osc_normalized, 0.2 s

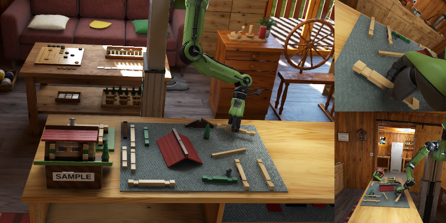R 253 -506 50, -1 -3 -100, -39 -92 3, 13, tips 15 32 124, 24 61 125, 6 61 125, -10 40 61. Base. Camera -278 -2123 1036, 11 87 -49, 99 -8 8

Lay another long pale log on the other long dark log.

[-0.162, 0.017, 0.114, -0.051, 0.002, 0.099, 1.00, 0.000, 0.000, 0.000, 0.000, 0.000, 0.000, 0.000, 0.000, 0.000, 0.000, 0.000, 0.000, 0.000, 0.000, 0.000]
